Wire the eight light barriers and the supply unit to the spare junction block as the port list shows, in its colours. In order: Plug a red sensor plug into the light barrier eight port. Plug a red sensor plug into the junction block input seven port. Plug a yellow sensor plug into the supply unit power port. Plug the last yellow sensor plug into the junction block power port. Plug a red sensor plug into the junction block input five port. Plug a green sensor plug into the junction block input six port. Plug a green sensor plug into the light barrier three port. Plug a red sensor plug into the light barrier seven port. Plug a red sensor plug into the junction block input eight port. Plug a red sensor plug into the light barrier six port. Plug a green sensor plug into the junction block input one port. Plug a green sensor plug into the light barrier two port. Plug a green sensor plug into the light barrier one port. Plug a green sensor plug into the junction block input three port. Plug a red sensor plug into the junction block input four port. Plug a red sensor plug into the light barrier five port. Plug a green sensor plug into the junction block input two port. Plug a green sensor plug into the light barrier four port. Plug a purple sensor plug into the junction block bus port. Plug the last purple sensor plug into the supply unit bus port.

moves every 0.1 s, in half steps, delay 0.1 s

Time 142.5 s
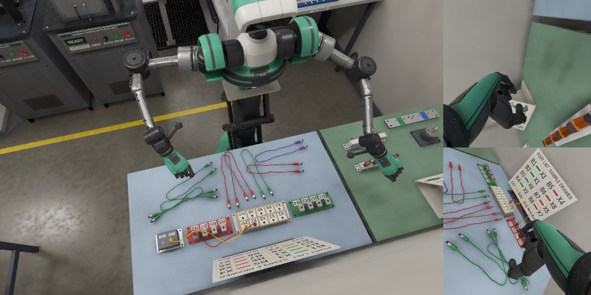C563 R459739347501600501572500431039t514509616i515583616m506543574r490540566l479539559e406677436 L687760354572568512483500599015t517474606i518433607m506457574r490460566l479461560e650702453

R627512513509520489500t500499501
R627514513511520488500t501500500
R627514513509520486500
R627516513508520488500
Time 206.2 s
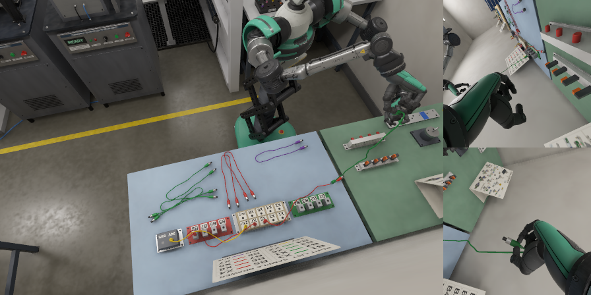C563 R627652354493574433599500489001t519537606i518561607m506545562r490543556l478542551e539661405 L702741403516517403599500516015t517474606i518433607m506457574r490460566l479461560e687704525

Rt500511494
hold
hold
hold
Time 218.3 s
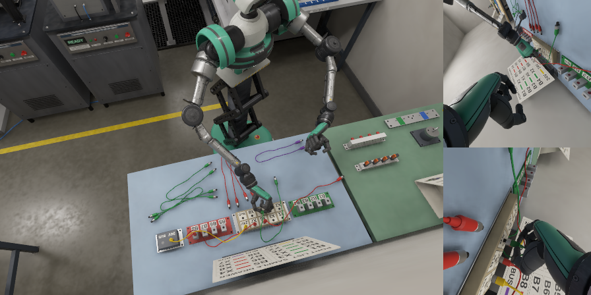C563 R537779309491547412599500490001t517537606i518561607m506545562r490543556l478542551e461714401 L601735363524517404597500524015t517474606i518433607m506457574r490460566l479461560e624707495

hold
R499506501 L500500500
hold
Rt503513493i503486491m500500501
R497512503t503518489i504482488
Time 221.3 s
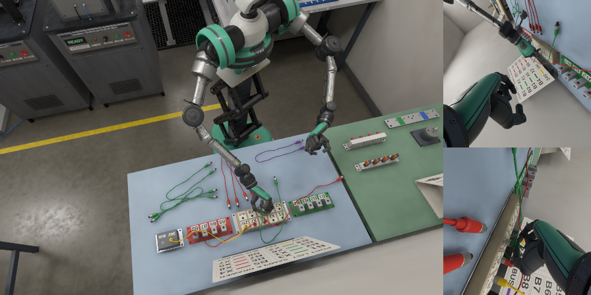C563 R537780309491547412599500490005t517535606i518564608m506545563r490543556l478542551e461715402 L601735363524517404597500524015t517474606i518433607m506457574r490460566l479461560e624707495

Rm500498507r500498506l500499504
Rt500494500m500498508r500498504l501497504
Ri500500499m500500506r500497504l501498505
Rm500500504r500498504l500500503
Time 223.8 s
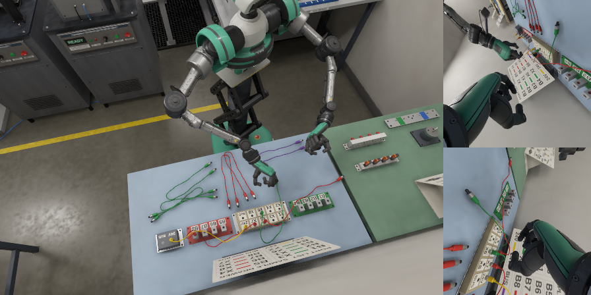C563 R539757333493568427600500490014t517526606i517567607m506543574r490540566l479539559e445693399 L601735363524517404597500524015t517474606i518433607m506457574r490460566l479461560e624707494

B521490499
B528485499
R503506492503500500500 B533482498
B536481498
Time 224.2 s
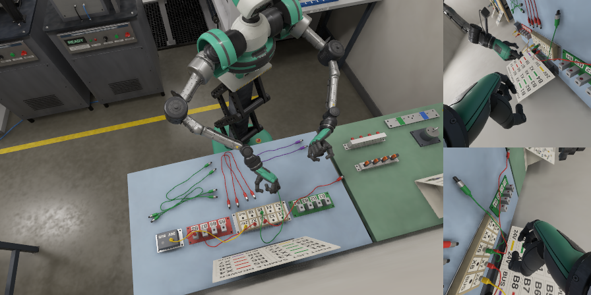C563 R541757321493568427599500490014t517526606i517567607m506543574r490540566l479539559e447693388 L603735350524517404597500524015t517474606i518433607m506457574r490460566l479461560e627707482

B537482498
B534483498
B530485498
B524488499
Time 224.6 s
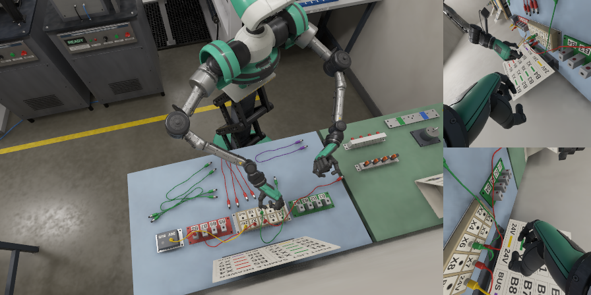C563 R544758305492568427599500489014t517526606i517567607m506543574r490540566l479539559e450693373 L605736334523517404597500523015t517474606i518433607m506457574r490460566l479461560e630707466

B516492499
hold
hold
hold
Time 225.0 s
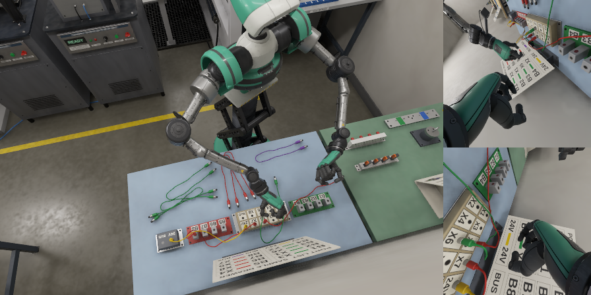C563 R544758300492569428599500489014t517526606i517567607m506543574r490540566l479539559e451693369 L606736329523517404597500523015t517474606i518433607m506457574r490460566l479461560e631707462

hold
hold
hold
hold
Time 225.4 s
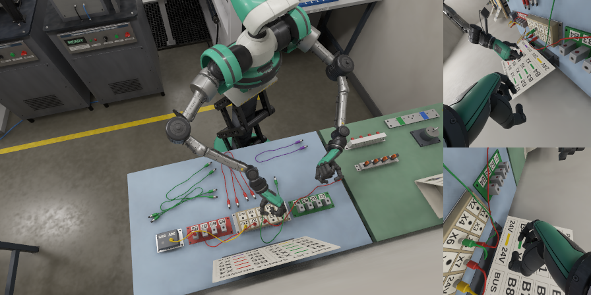C563 R544758301492568427599500489014t517526606i517567607m506543574r490540566l479539559e451693369 L606735330523517404597500523015t517474606i518433607m506457574r490460566l479461560e631707462

hold
hold
hold
hold
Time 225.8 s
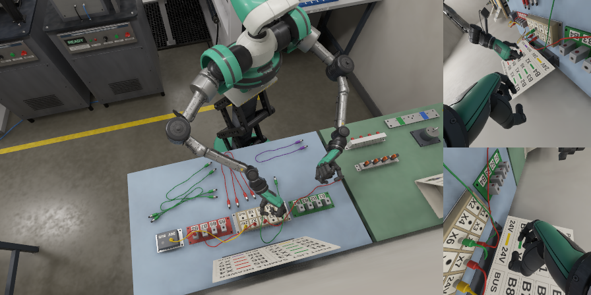C563 R544757301492568427599500489014t517526606i517567607m506543574r490540566l479539559e451693369 L606735330523517404597500523015t517474606i518433607m506457574r490460566l479461560e631707462

R504500504504504499500
R508498515511508498500t500498500i500502500
R515494529523512496500
R522492542534516493500
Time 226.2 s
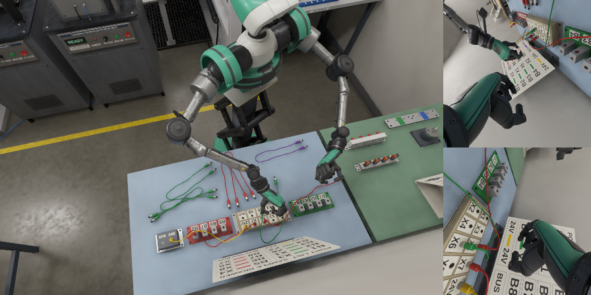C563 R545758304490574434599499484016t517525606i517569607m506543574r490540566l479539559e452693368 L606735330523517404597500523015t517474606i518433607m506457574r490460566l479461560e631707462

R528494553543518491500
R532500560549518489500
R533506561553514487500
R533514561553506487500
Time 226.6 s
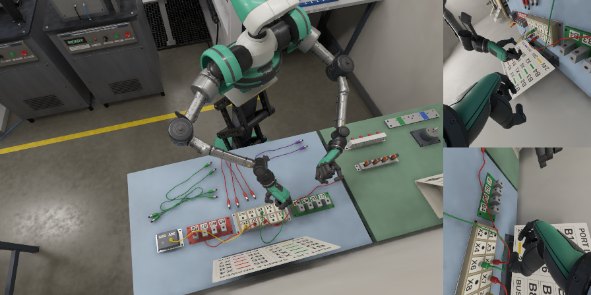C563 R552758317490592463596500472016t517525606i517569607m506543574r490540566l479539559e455693366 L606735330523517404597500523015t517474606i518433607m506457574r490460566l479461560e631707462

R531522558552498486500
R529530557552492486500
R527538551553486487500
R523546547554480489500
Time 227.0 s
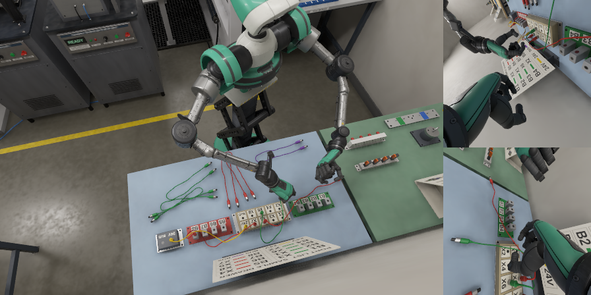C563 R558765330499600499597501477016t517525606i517569607m506543574r490540566l479539559e459695365 L606735330523517404597500523015t517474606i518433607m506457574r490460566l479461560e631707462

R519554539554472492500
R517560533553466493500
R514558528548464494500
R509552522541466495500
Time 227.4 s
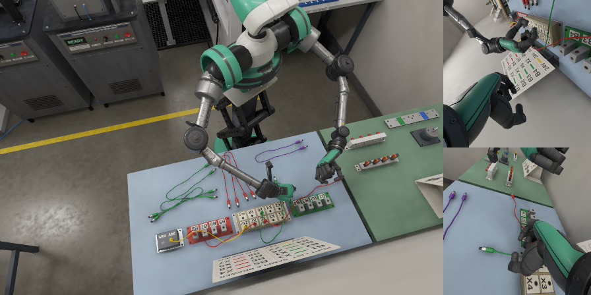C563 R561776339499593536600502499016t517525606i517569607m506543574r490540566l479539559e472705364 L606735330523517404597500523015t517474606i518433607m506457574r490460566l479461560e631707462

R505538514528474499500
R502524509518482500500
hold
R499502501
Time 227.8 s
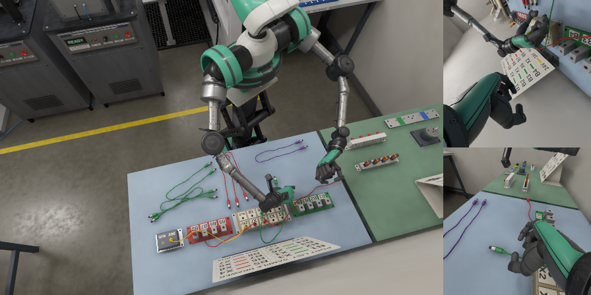C563 R562781341494587550599499513016t517525606i517569607m506543574r490540566l479539559e485711364 L606735330523517404597500523015t517474606i518433607m506457574r490460566l479461560e631707462

R497500500500500503500
hold
R500500500500500500500
hold
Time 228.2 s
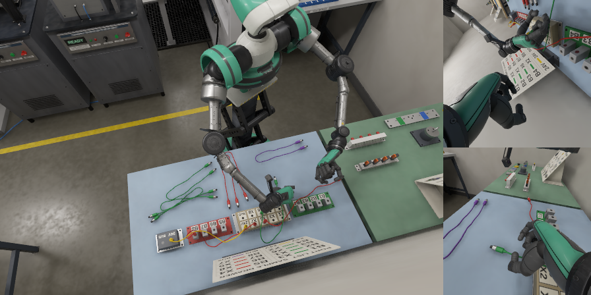C563 R562782341493587550599500514016t517525606i517569607m506543574r490540566l479539559e485711364 L606735330523517404597500523015t517474606i518433607m506457574r490460566l479461560e631707462

R500498500
R501500501
R500506508
R496514520
R492526534
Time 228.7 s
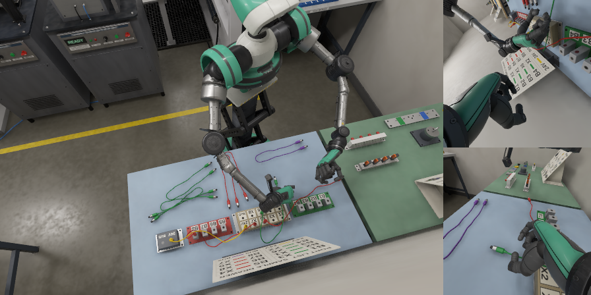C563 R562783343493587549599500514016t517525606i517569607m506543574r490540566l479539559e484712365 L606735330523517404597500523015t517474606i518433607m506457574r490460566l479461560e631707462

R491536543500498500500e477508507
R491538543e481508506
R492538536
R497536524
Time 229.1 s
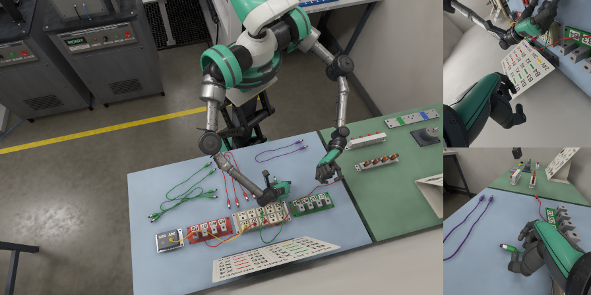C563 R560790351493587549599500514016t517525606i517569607m506543574r490540566l479539559e480714366 L606735330523517404597500523015t517474606i518433607m506457574r490460566l479461560e631707462

R499532511
R500522503
R499516501
R500508500
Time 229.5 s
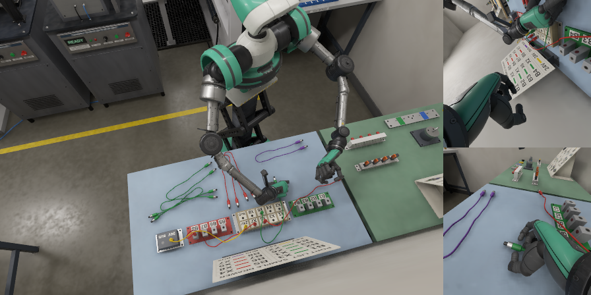C563 R560795353493587550599500514016t518525606i517569607m506543574r490540566l479539559e481716367 L606735330523517404597500523015t517474606i518433607m506457574r490460566l479461560e631707462

hold
Rt499500501
Rt499502501i500498501
Rt499504501i500496501
Ri500496501
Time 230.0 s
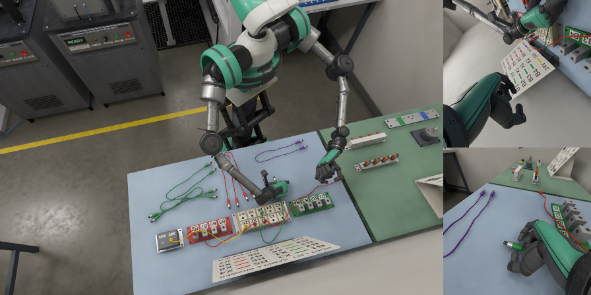C563 R560795353493587549599500514016t518525606i517568607m506543574r490540566l479539559e481716367 L606735330523517404597500523015t517474606i518433607m506457574r490460566l479461560e631707462

Rt499504500i500495500
Ri500495500
Rt499502500i500495500
Rt499502500i500495500
